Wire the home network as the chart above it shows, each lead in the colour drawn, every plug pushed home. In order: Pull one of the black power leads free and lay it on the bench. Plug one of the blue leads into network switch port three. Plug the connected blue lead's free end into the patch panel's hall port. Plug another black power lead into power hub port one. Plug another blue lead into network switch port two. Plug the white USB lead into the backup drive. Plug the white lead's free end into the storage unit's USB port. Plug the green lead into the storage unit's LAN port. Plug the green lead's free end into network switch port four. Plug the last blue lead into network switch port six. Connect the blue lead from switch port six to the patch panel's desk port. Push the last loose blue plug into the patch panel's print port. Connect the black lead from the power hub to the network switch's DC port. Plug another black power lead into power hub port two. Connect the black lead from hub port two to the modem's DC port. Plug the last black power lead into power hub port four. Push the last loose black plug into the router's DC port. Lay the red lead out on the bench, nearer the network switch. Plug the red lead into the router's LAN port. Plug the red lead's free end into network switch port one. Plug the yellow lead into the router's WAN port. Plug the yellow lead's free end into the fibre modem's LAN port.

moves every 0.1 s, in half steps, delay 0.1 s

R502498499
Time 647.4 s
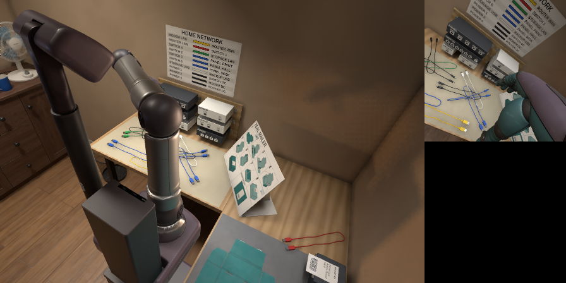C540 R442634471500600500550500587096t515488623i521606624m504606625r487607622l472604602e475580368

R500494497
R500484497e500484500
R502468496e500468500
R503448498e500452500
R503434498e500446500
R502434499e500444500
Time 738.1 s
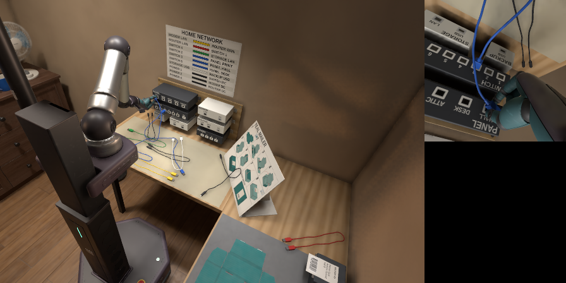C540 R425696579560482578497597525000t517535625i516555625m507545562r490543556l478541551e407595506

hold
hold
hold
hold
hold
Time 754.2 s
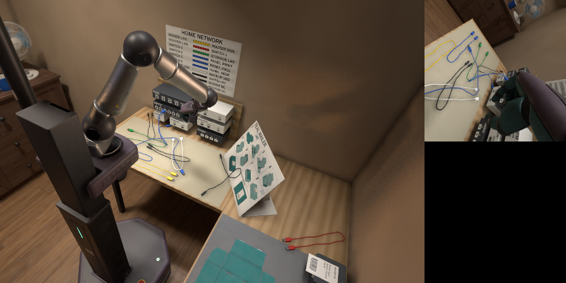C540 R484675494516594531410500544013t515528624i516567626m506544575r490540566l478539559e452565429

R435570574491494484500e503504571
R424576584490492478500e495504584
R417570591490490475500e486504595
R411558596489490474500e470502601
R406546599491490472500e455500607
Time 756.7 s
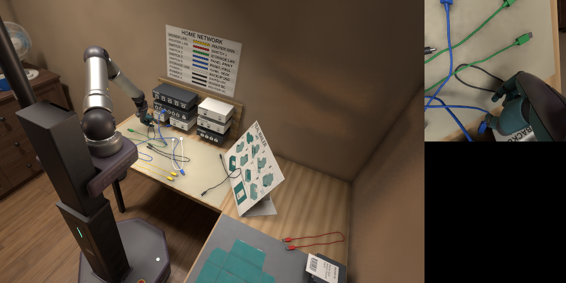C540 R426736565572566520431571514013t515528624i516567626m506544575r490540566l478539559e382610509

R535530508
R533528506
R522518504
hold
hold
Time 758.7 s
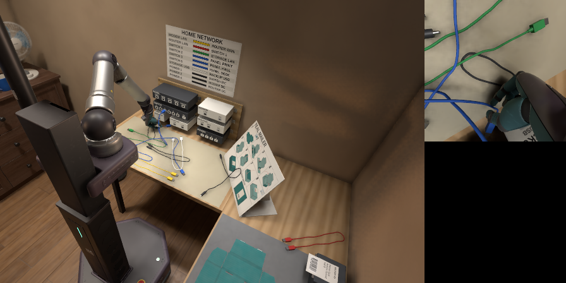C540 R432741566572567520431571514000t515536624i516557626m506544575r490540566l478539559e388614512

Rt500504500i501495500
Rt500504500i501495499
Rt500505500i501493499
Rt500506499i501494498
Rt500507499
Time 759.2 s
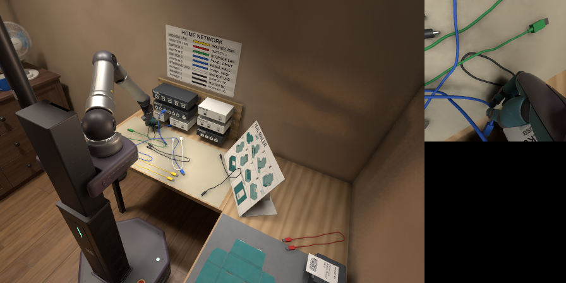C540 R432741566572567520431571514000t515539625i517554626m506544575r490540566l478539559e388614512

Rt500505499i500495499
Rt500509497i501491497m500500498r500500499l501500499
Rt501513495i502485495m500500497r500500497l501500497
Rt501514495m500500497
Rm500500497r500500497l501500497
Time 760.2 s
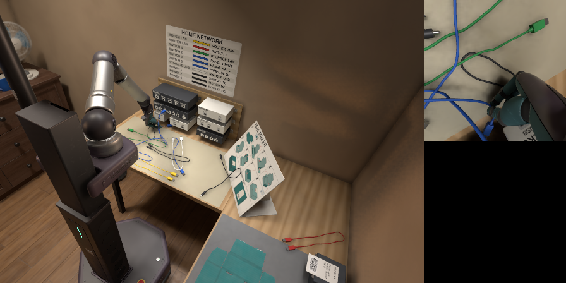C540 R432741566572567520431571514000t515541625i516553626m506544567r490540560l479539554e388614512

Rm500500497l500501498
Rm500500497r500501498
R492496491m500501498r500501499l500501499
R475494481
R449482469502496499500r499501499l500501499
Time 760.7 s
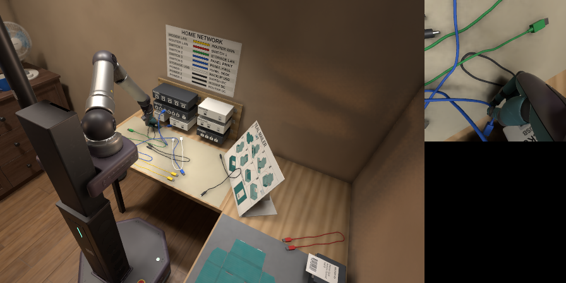C540 R431741566572567520431571514000t515541625i516553626m506545563r490541557l478541551e387613512

R429466461502488499500r499501499
R417442465500482500500r500501499e459432462
R420418475500476500500e455424453
R418410494500474500500e446432447
R414416513500472500500
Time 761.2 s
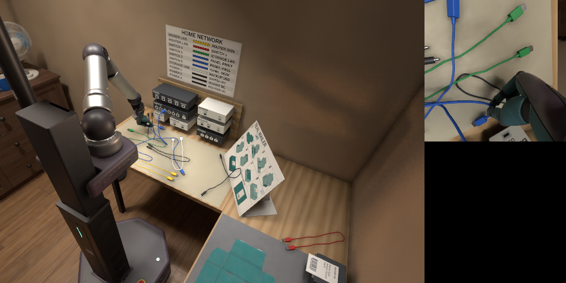C540 R417731561570566528430571507000t515541625i516553626m506545563r490543556l478542551e378601504

R408450525500474500500
R406494533500474500500
R420542529500474500500
R443576520500476500500
R468588510500482500500
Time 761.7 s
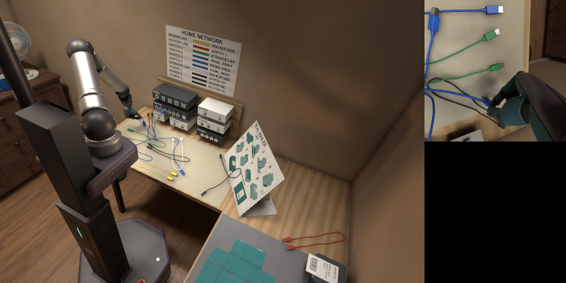C540 R399727567563566540430571494000t515541625i516553626m506545563r490543556l478542551e369603501

R484582501
R493560500
R496534498
hold
hold
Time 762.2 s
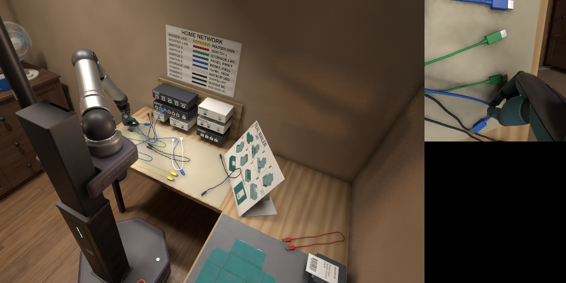C540 R396741568561566544430571490000t515541625i516553626m506545563r490543556l478542551e370612505

hold
hold
R488498501
R478500503
R469502507e475514493
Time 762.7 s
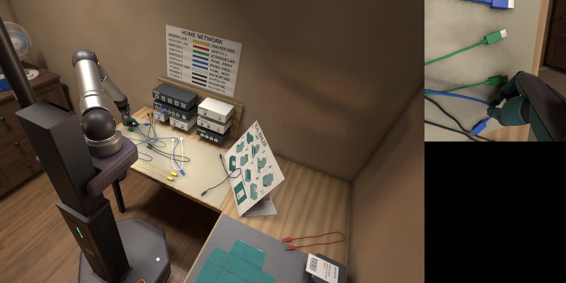C540 R394741568561566544430571490000t515541625i516553626m506545563r490543556l478542551e369612505

R467502508
R477500506
R487500502
hold
hold
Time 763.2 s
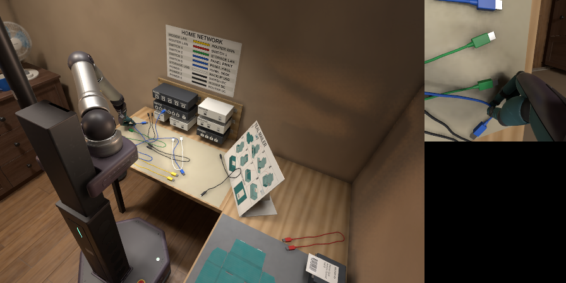C540 R390742570561566544430571490000t515541625i516553626m506545563r490543556l478542551e365614504

hold
hold
hold
Rt500507497i501493497m500499502r500499502l500499501
Rt500495499i500505499m500500506r500498506l501499503
Rt500487500i499512500m500498508l501498507
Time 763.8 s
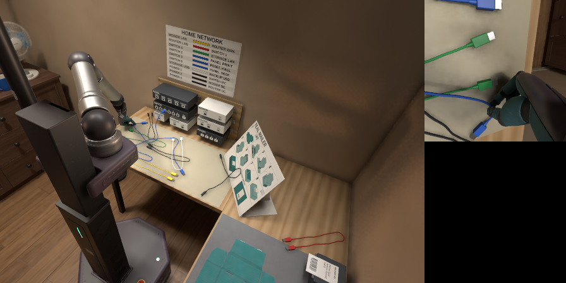C540 R390742570561566544430571490000t515540624i516554626m506544566r490541558l478541552e365614504

Rt500486500i499513500m500497506l500499505
Ri499510500m500499504r500500502
Rt500497500i499504500m500500502r500500502l500500502
Rm500501502r500500502
Rr500500502
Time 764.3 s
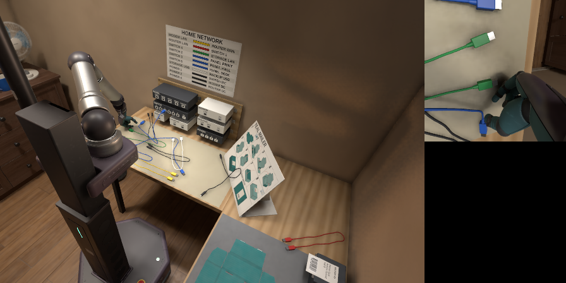C540 R390742570561566544430571490013t515527624i515567626m507543573r490540564l478539558e365614504

Ri500499500r500500502l501500501
R499496496r500500502
R493488490l500500501
R481476484
R471458476
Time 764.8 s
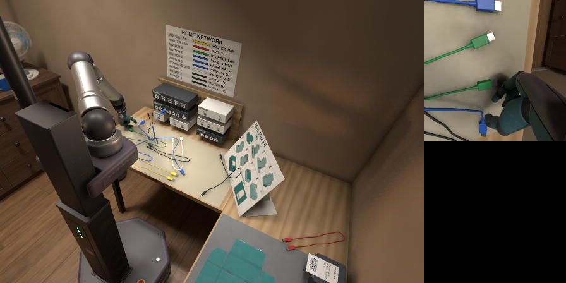C540 R389740569561566544430571490013t515527624i515566626m507543574r490540566l478539559e364613503

R463444472
R470434474
R479436480
R490452490
hold
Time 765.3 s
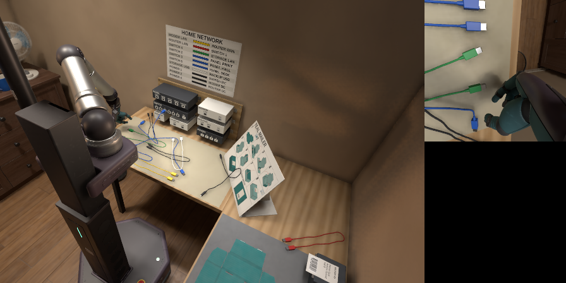C540 R383729565561566544430571490012t515527624i515566626m507543574r490540566l478539560e359604496

R501490497
hold
hold
R502472499501502502500
R506444501501504504500e516460489
R509408506504508512500e538428481
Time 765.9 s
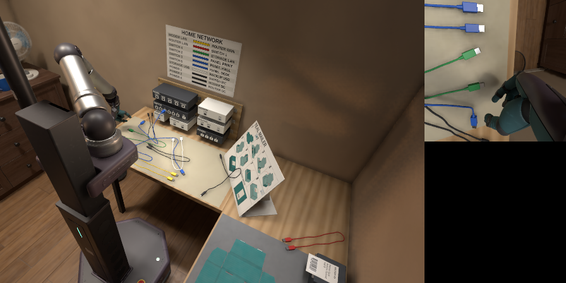C540 R383726565561567544430571490012t515527624i515566626m507543574r490540566l478539560e360601494

R513384508506514523500e559408476
R516368509508518529500e571400465
R514362510508520533500e575400458
R516360509511520534500
R518362509512522535500
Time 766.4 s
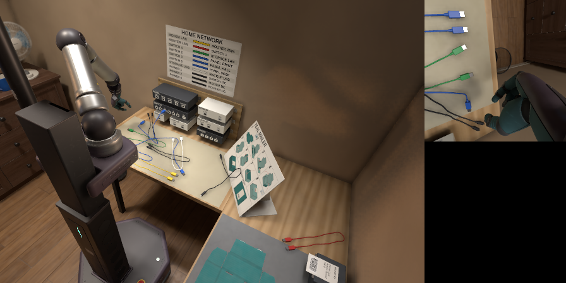C540 R385703567553574541419558501012t515527624i515566626m507543574r490540566l478539560e373581487

R526364516514522534500
R538380523514522534500
R554432536516520533500
R564494543517520532500
R557560541519522531500
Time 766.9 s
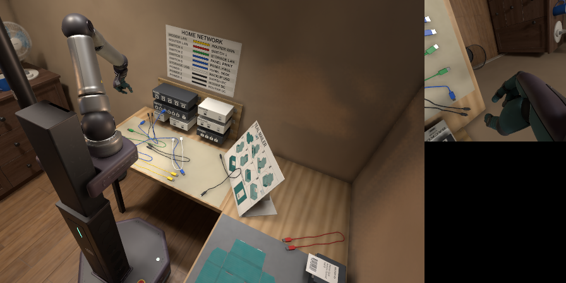C540 R391681571540582541409536518012t515527624i515566626m507543574r490540566l478539560e389571482

R542598532521522530500
R524608517518520526500
R516602509518518522500
R509596503516516520500
R508606502518516522500
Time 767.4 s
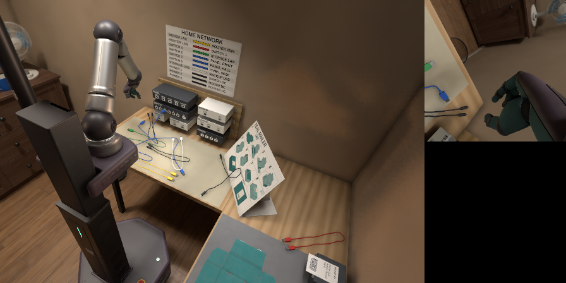C540 R398699578531583547407515535012t515527624i515566626m507543574r490540566l478539560e411581495

R509618506519516521500
R512628511516514516500
R512628514
R510618510507504503500
R507602507
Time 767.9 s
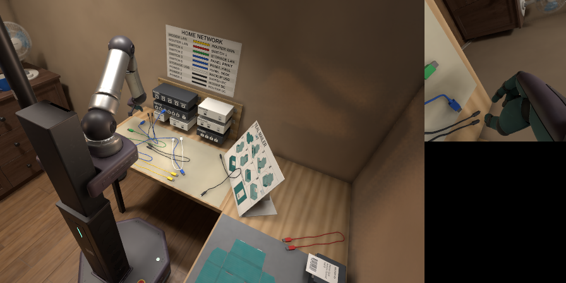C540 R399724580526582552410501544012t515527624i515566626m507543574r490540566l478539560e411601509

R504566502
R503534501
hold
hold
hold
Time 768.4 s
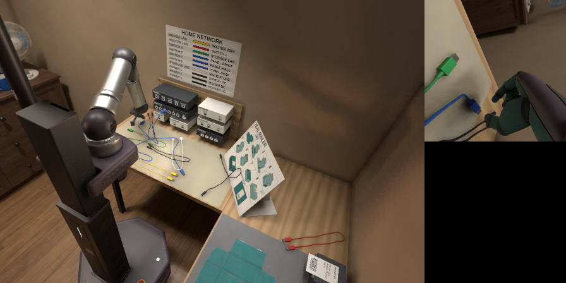C540 R400735581526581553410500544012t515527624i515566626m507543574r490540566l478539560e410609512

R501524497
R499546496
R499560496501498502500
R498554497
R501534497
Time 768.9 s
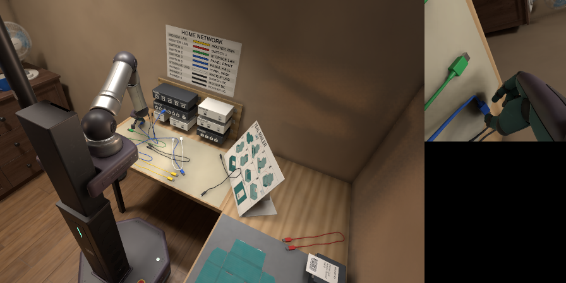C540 R400743581525581553410500543012t515527624i515566626m507543574r490540566l478539560e410616514

R501518497500500500500
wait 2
R501498497
hold
Rt500505500i500494500
R501496497
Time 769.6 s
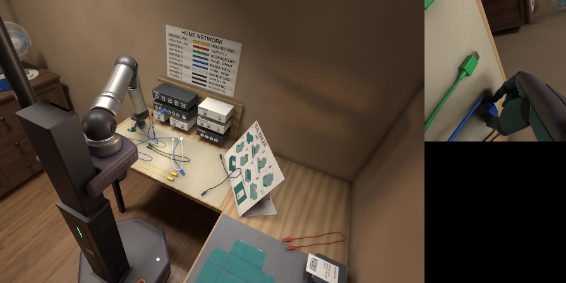C540 R400745581526581553410500543012t515527624i515566626m507543574r490540566l478539560e410618515

Rt500505500i501494500
Rt500505500i501494500
Rt500502499i500497499
Rt501506498i501493497m500500499r500500499l501500499
Rt501510497i502489496m500500497r500500497l501500497
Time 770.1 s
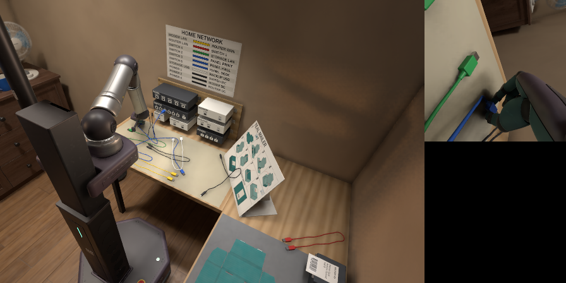C540 R399745581526581553410500543005t515532625i515560626m507543574r490540566l478539560e410618515

Rt501512496i502489496
Rm500500497r500500497l501500497
Rm500500497r500500497
Rm500500497l500500498
Rm500500497r500500497l500500498
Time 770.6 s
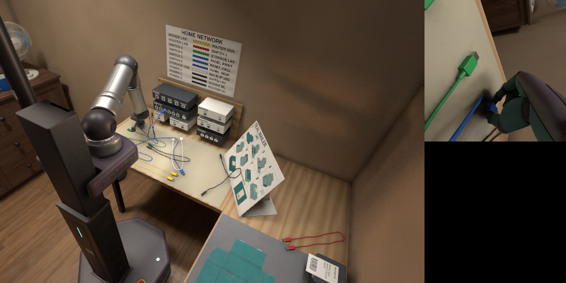C540 R399745581526581553410500543003t515533624i516559625m507543568r491540561l479539555e410618515

hold
Rt502510497m500500497r500500497l500501498
R501494497t502513496i502486495m500500497r499501498
R496472491t503521492i504478491m500501498
R495442482t503525490i504475489m500501498l500501499
R495408472r500501499
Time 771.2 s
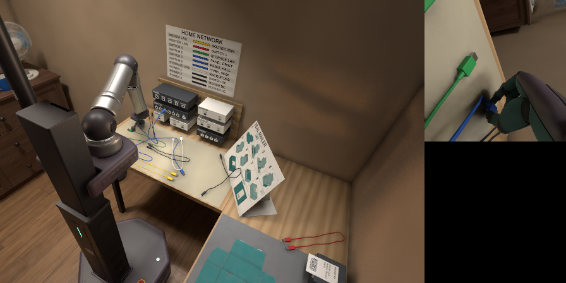C540 R399742580526581553410500543002t514534623i520558625m507544564r490541558l479541552e409615514

R503386462t505524491i500475488l500501499
R515372458t507524491r500501499
R530368455500502500500t508524490r500501499
R540368455
R545370456
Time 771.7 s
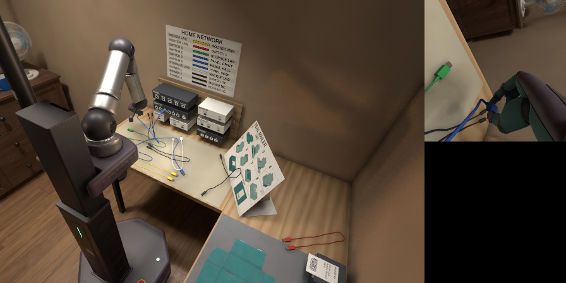C540 R402717572526581553410500544002t514534623i518559625m507545563r490542556l478542551e412591503

R551372457
R555376464
R569394484
R577420510t507525490m500501499r500501499
R579456533
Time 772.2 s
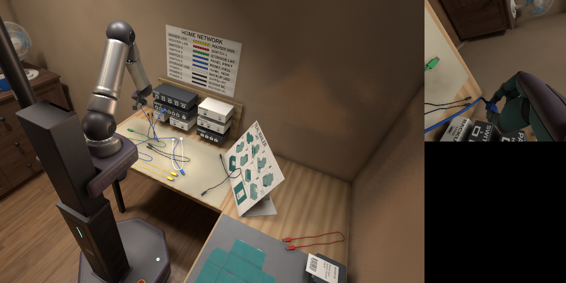C540 R414694567526581553410500544003t516534624i518559625m507545563r490543556l478542551e419574487

R570486544
R546500534500502500500
hold
hold
hold
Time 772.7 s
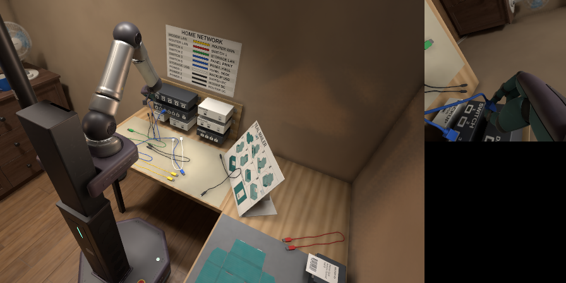C540 R423693573526581553411500545003t519534624i517559625m507546562r490543556l478542551e424576488

Rt502525490
hold
R501498502499496498500
R502500503495490496500
R505500507492486496500
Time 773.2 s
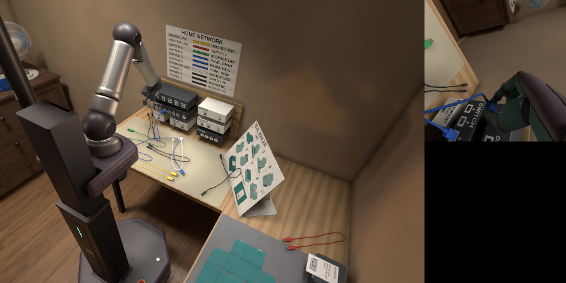C540 R423693574526581553410501543003t518534624i517559625m507546562r490543556l478542551e424576488

R507500507490484492500
R506500505491486494500
R504500502
hold
hold
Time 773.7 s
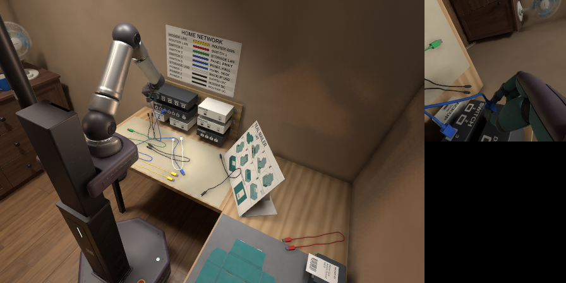C540 R424693575525583550407506535003t518534624i517559625m507546562r490543556l478542551e422578490

hold
R502496499501502497500
R502496499499504496500t501525490
R503496501
R504498502
R506498505
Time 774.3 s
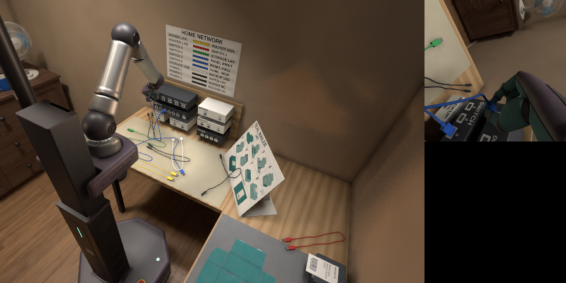C540 R424693575527583550407508537003t517534624i517559625m507546562r490543556l478542551e421577489

R506498505
R503498505
hold
hold
hold
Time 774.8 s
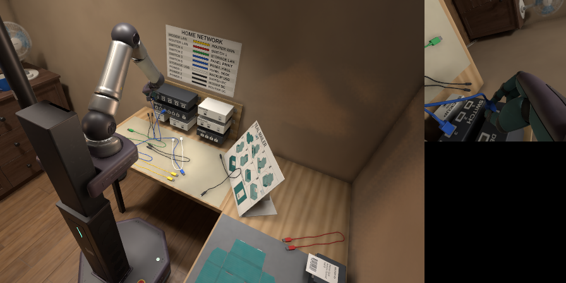C540 R425693576527583549407508537003t518534624i517559625m507546562r490543556l478542551e421578490

R502500499502500499500t502531486i505469484
Rt502533484i505467482
R504500502
R506498505503498501500
R508498509503496501500
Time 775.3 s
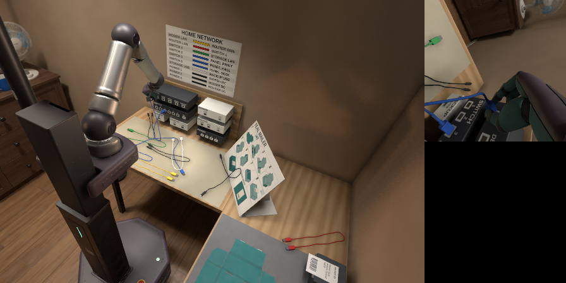C540 R425693577527582550407508537003t518534624i516559625m507545562r490543556l478542551e421578490

R511498509502494499500
R512498511500492500500
R512498511500492500500
R514498513500494500500
R515498514t499532485
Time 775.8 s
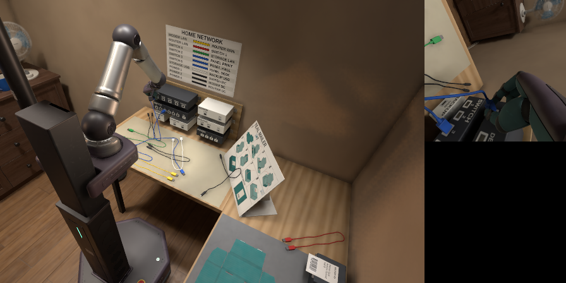C540 R425693578524583551406508532002t520535623i516559625m507545562r490543556l478542551e422579491

R517498517502498499500
R515498519
R515498519t500532485
hold
hold
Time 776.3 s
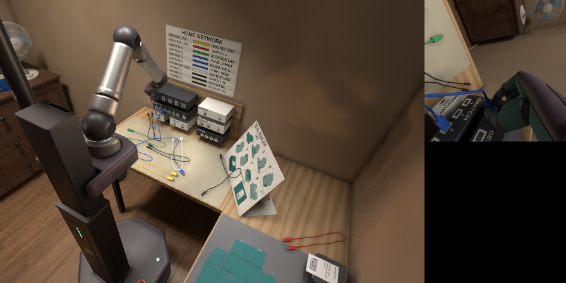C540 R426693579524583551405508531002t521535623i517559625m507545562r490543556l478542551e422580492

hold
R505498504t498524490i504474488
R501498497t499509497i501491497
Rt500499500i500501500
R501498497t500497500i500503500
Rt500495500i500504500
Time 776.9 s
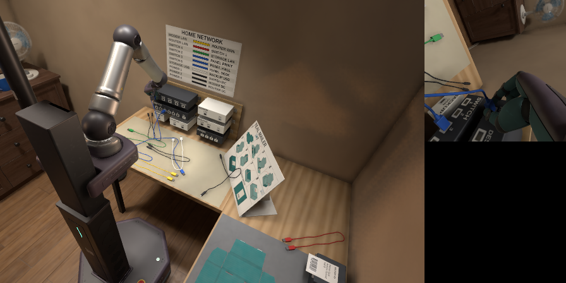C540 R426693579524582552405508531005t522533623i516562626m507545562r490543556l478542551e422580492

Rt496494501i499505500m500499505r500498504l501498502
Rt495495501m500499506l500499503
R501494494i499502500m499500506r500498507l500498506
R495484486t497499500m499500503r500500504
R490470475m500500502r500500502l500500503
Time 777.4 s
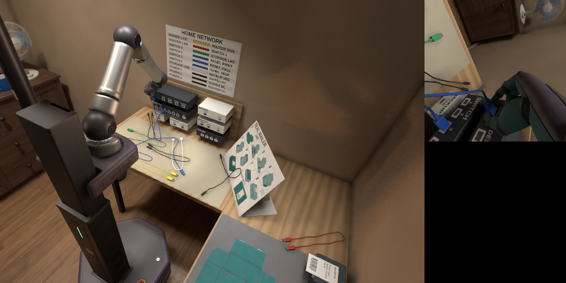C540 R426692579524582552405508531013t516527624i515567626m506545569r490541562l478539557e422579491

R483452461m500500502r500500502l501500502
R479438449m500500502r500499503
R477436446m500500502r500500502
R478442447m500500502r500500502l500500501
R484460463m500500502
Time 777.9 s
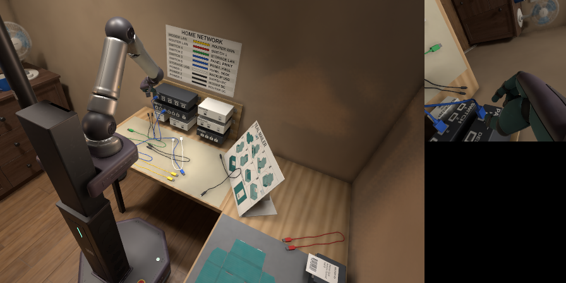C540 R422681570524582552405508531013t516527624i515567626m506544572r490540565l479539559e418569481

Rm500500502
hold
Rm500499501
hold
hold
Rt504502501i500503500m500500501
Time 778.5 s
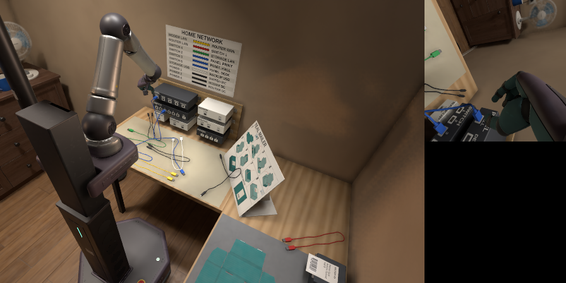C540 R421679568524582552405508531013t516527624i515567626m506543574r490540566l479539560e417567478

Rt527515497i499522500m499500514r500499505l500500501
Rt546533485i501551491m497529546r498509534l499500516
Rt544550468i508561479m495582544r494551553l492522540
Rt519556458i509547476m498601513r493595530l482566535
Rt495545464i508523484m501574484r495587499l481580507
